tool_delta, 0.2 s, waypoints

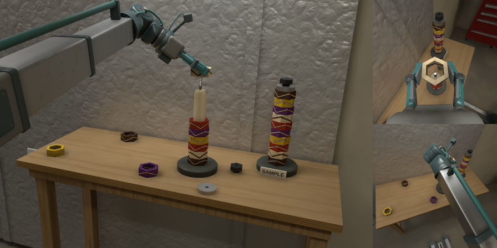R 51 183 1082, 81 57 12, 14 0 -99, 55. Camera 506, 1 31 95, 100 -3 0

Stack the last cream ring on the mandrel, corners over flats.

R492500506500500500491
